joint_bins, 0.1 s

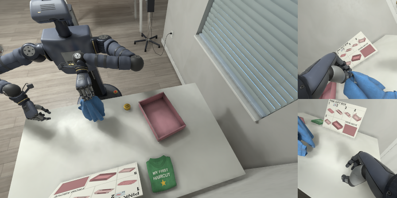R joints 52 78 -53 134 67 -53 62, 445 -203 869, -1 42 -91, 100 8 3, 15, tips 14 26 124, 15 68 125, 7 44 74, -10 40 66, -21 39 59. L joints 99 33 -77 135 41 -106 89, 483 69 1024, 48 0 -88, -88 0 -48, 0, tips 15 -37 125, 21 -51 126, 3 -48 125, -12 -47 122, -28 -49 109. Torso joints 554. Base. Camera 955 269 1677, -50 18 -85, 27 96 5

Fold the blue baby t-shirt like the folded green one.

128 128 128 128 128 127 128 41 128 128 128 128 128 128 128 128 128 128 128 128 128 128 128 134 121 125 123 137 128 134 0 128 128 128 128 128 128 128 128 128 128 128 128 128 128 128 127 128 128 128
